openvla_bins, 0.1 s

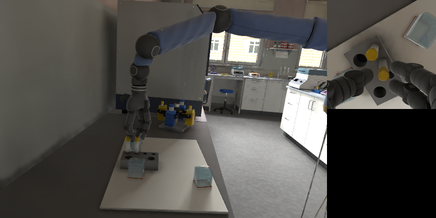R -110 107 945, -7 97 24, 51 -17 84, 23, tips 0 -24 177, 15 22 178, -15 22 178. Base. Camera 463, 7 -97 -24

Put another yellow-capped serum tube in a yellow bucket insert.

128 131 128 128 128 128 23 128 130 128 128 126 128 128 127 128 128 128 128
